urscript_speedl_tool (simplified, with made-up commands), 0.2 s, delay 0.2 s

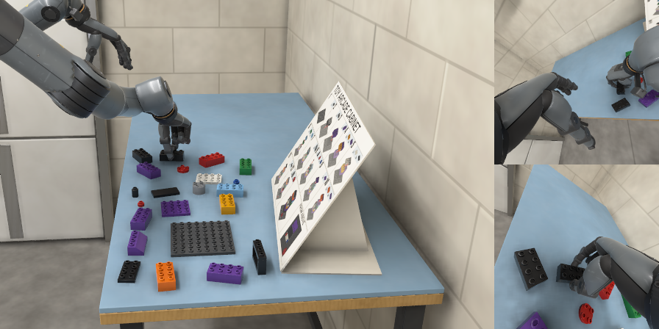R -189 590 1474, 0 100 1, 40 -1 91, 12, tips 12 26 122, 25 65 124, 6 44 67, -13 41 59. L -360 369 1513, 0 100 0, -79 0 -61, 96, tips 17 13 122, 29 -106 123, 6 -107 125, -18 -107 121. Base. Camera 617, 1 39 92, 100 -2 0

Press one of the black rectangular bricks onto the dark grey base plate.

right: speedl(in_tool([-0.164, -0.156, -0.046, -0.01, 0.01, 0.82]), a=5)
right: rq_move(255)
right: set_thumb([0.000, 0.000, 0.000])
right: set_index([0.000, 0.000, 0.000])
right: set_middle([0.000, 0.000, 0.000])
right: set_ring([0.000, 0.000, 0.000])
left: speedl(in_tool([0.000, 0.000, 0.000, 0.00, 0.00, 0.00]), a=5)
left: rq_move(0)
left: set_thumb([0.000, 0.000, 0.000])
left: set_index([0.000, 0.000, 0.000])
left: set_middle([0.000, 0.000, 0.000])
left: set_ring([0.000, 0.000, 0.000])
set_base([0.000, 0.000, 0.00])
